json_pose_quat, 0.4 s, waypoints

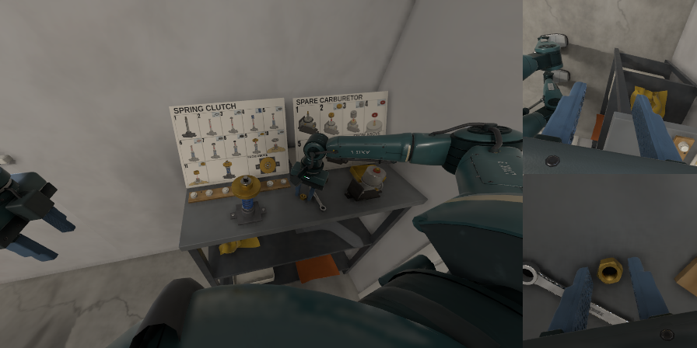R 430 -334 20, 1 1 -100, 79 61 1, 35. L 395 260 195, -1 0 -100, 98 -19 -1, 46. Base. Camera 106 -32 505, 68 -28 -68, -39 -92 0
{"right": {"position": [0.430, -0.334, 0.020], "rotation": [0.002, 0.440, 0.898, 0.005], "gripper": 0.035}, "left": {"position": [0.395, 0.260, 0.195], "rotation": [0.003, -0.771, -0.637, 0.002], "gripper": 0.046}, "base": [0.000, 0.000, 0.000]}

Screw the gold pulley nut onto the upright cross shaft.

{"right": {"position": [0.430, -0.334, 0.016], "rotation": [0.003, 0.436, 0.900, 0.005]}, "left": {"position": [0.395, 0.260, 0.196]}}
